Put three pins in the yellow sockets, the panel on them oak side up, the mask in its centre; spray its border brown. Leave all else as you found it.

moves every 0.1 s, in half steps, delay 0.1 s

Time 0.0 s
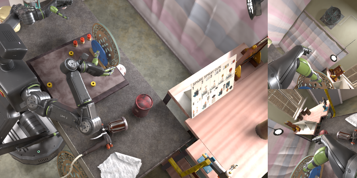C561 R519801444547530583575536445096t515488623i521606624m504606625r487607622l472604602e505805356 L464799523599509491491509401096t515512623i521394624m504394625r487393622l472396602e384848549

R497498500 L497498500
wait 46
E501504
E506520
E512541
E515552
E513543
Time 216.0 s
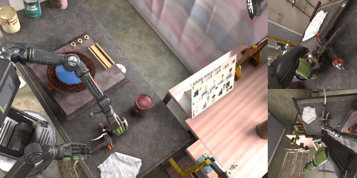C561 R504800318599488496512593534096t515488623i521604625m504607626r487607622l472604602e409821273 L546907389531595509458506591071t516494624i521403626m504413626r488409622l472407608e473833457

Lt500502500i500499500m500498500r500498500l500498499
Lt500503500i500498500m500496500r500496500l500496498
Lt499512500i501497499m500485499r500490499l500492496
Lt499515499i501498499m500483499r500490500l500486493
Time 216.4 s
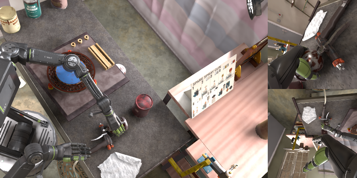C561 R504800318599488496512593534096t515488623i521604625m504607626r487607622l472604602e409821273 L546907388533594510459505591079t516498624i520397625m504410626r488407622l472406608e473833456

Lt499515497i501497499r500492499l499489494
Lt500509496i501495498r500494500l499494497
Lt500504498
Lt500499500i501496499r500498500l500499499
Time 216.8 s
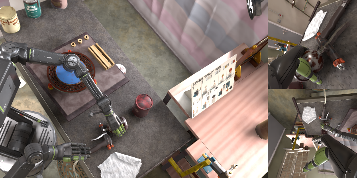C561 R504800318599488496512593534096t515488623i521604625m504607626r487607622l472604602e409821273 L546908388533594509459506591096t515516621i521396625m504394626r488395622l472396603e473833457

Lt500496502
Lt500495502
Ll500501501
L496498503l500502501
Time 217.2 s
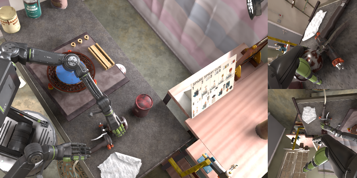C561 R504800318599488496512593534096t515488623i521604625m504607626r487607622l472604602e409821273 L546908389533594509459506591096t515514622i522392623m504394626r488393622l472396602e473833457

Li499501500l500500501
Li499502501
hold
hold
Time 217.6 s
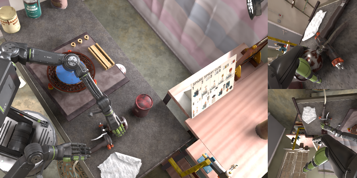C561 R504800318599488496512593534096t515488623i521604625m504607626r487607622l472604602e409821273 L546908389533594509459506591096t515512623i521392623m504394626r488393622l472396602e473833457

Li500502501
hold
Li500503501
hold
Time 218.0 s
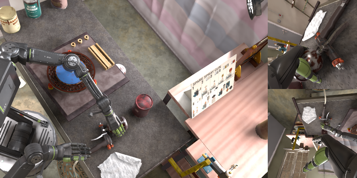C561 R504800318599488495512593534096t515488623i521604625m504607626r487607622l472604602e409821273 L546908389533594509459506591096t515512623i521393624m504394626r488393622l472397603e473833457

L496498503500500500500
hold
Li501501500
hold
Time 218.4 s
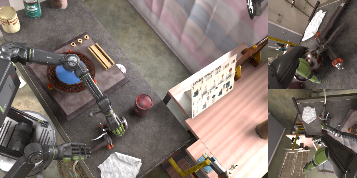C561 R504800318599488496512593534096t515488623i521604625m504607626r487607622l472604602e409821273 L546908389533594509459505591096t515512623i521395624m504394626r488393622l472397603e473833457

Li501500500
hold
hold
hold
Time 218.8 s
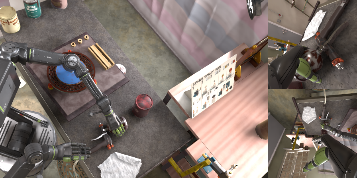C561 R504800318599488496512593534096t515488623i521604625m504607626r487607622l472604602e409821273 L546908389533594509459505591096t515512623i522395624m504394626r488393622l472397603e473833457

Li499500500
Li499501500
Li499502500
Li500503500
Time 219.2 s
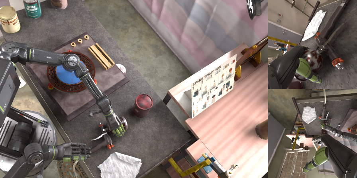C561 R504800318599488496512593534096t515488623i521604625m504607626r487607622l472604602e409821273 L546908389533594509459505591096t515512623i521395624m504394626r488393622l472397603e473833457

Li500500501
hold
Li500500501
Li500499500
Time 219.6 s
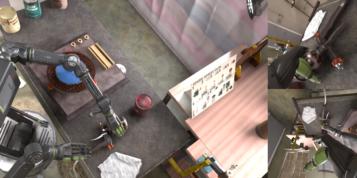C561 R504800318599488496512593534096t515488623i521604625m504607626r487607622l472604602e409821273 L545908389533594509459505591096t515512623i521395624m504394626r488393622l472397603e473833457

hold
Li500499500
hold
hold
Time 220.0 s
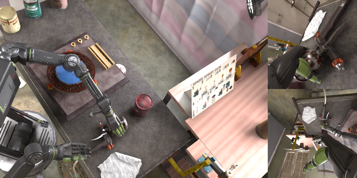C561 R504800318599488495512593534096t515488623i521604625m504607626r487607622l472604602e409821273 L546908389533594509459505591096t515512623i521394624m504394626r488393622l472397603e473833457

hold
hold
hold
Li501501500
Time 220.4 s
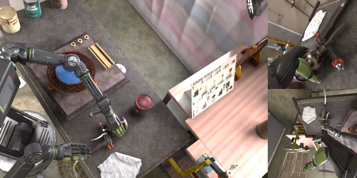C561 R504800318599488495512593534096t515488623i521604625m504607626r487607622l472604602e409821273 L546908388533594509459505591096t515512623i521394624m504394626r488393622l472397603e473833457

hold
hold
hold
Li500498499
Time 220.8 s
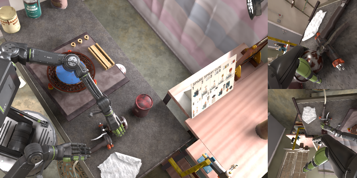C561 R504800318599488496512593534096t515488623i521604625m504607626r487607622l472604602e409821273 L546908388533594509459505591096t515512623i522396625m504394626r488393622l472397603e473833457

L492488503i500497499
L486470503
L482450499i500496499e508460519
L477438496i500498499
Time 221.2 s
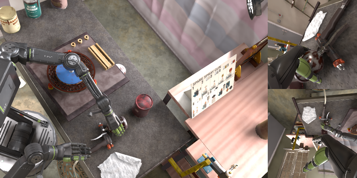C561 R504800318599488496512593534096t515488623i521604625m504607626r487607622l472604602e409821273 L544906389533594510459505591096t515512623i522395625m504394626r488393622l472397603e473831459

L472428493
L470416491
L468412492
Re502498502 L468416494i500501501e499448518
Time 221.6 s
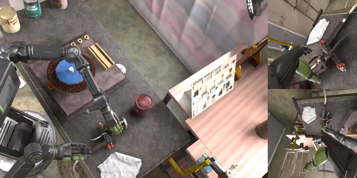C561 R504800318599488496512593534096t515488623i521604625m504607626r487607622l472604602e409821273 L539891387533594509459506591096t515512623i522394624m504394626r488393622l472397603e474820464

L475432496e498454511
L483452497
L488472500
hold
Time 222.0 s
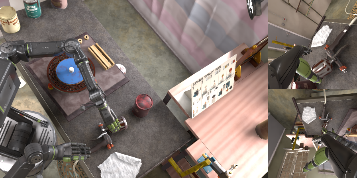C561 R504800318599489496512593534096t515488623i521604625m504607626r487607622l472604602e409822273 L534877386533594509459505591096t515512623i522395624m504394626r488393622l472397603e473811468

hold
L498500500
hold
hold
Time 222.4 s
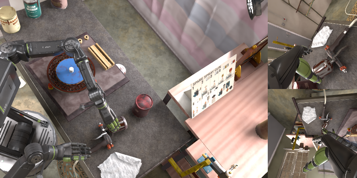C561 R504800318599488496512593534096t515488623i521604625m504607626r487607622l472604602e409822273 L534875386533594509459505591096t515512623i522395624m504394626r488393622l472397603e473810468

hold
L498498500
hold
hold
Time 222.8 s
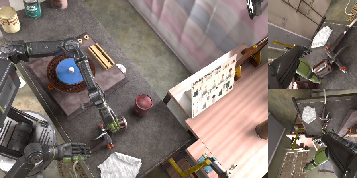C561 R504800318599488496512593534096t515488623i521604625m504607626r487607622l472604602e409822273 L534875385533594509459505591096t515512623i522395624m504394626r488393622l472397603e473810468

hold
L498498502
hold
hold
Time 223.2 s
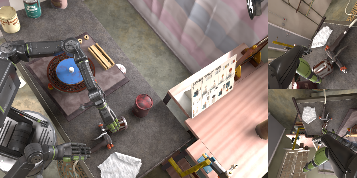C561 R504800318599488496512593534096t515488623i521604625m504607626r487607622l472604602e409822273 L534875385533594509459505591096t515512623i522395624m504394626r488393622l472397603e473810468

hold
hold
hold
L498498502
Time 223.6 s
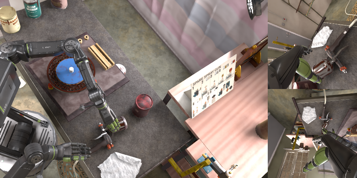C561 R504800318599488496512593534096t515488623i521604625m504607626r487607622l472604602e409822273 L534875385533594509459505591096t515512623i522395624m504394626r488393622l472397603e473810468

hold
hold
hold
hold
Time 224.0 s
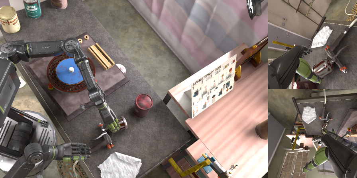C561 R504800318599488496512593534096t515488623i521604625m504607626r487607622l472604602e409822273 L534875385533594509459505591096t515512623i522395624m504394626r488393622l472397603e473810468

hold
hold
hold
hold
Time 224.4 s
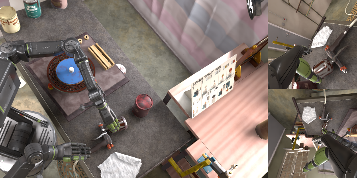C561 R504800318599488496512593534096t515488623i521604625m504607626r487607622l472604602e409822273 L534875385533594509459505591096t515512623i522395624m504394626r488393622l472397603e473810468

hold
hold
hold
hold
